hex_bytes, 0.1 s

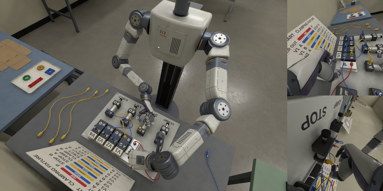R 19 818 358, -55 27 -79, 82 1 -57, 17, tips 17 25 106, 17 69 108, 6 43 73, -10 41 64, -22 39 56. L -4 748 178, 0 94 34, 100 0 -1, 21, tips 15 -22 124, 15 -72 125, 7 -44 74, -10 -40 66, -22 -39 60. Base. Camera 897, 3 82 57, 100 -3 0

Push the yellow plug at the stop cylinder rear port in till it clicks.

78E78E79A7D78727F6D3680080080080080080080080281380080080080A80280C8DA8068557EF7FF81CC88800800800800800800800800800800800800800800800800800800
